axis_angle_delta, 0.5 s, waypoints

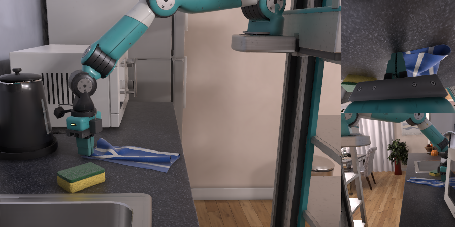R 763 107 21, 0 0 -100, -41 -91 0, 2. Camera 566 1057 369, -4 -97 -25, -100 4 1

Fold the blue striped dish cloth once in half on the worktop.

position: 0.3 0.4 2.2; rotation: 0.82 -0.58 0.01 0.4; gripper: 5.0
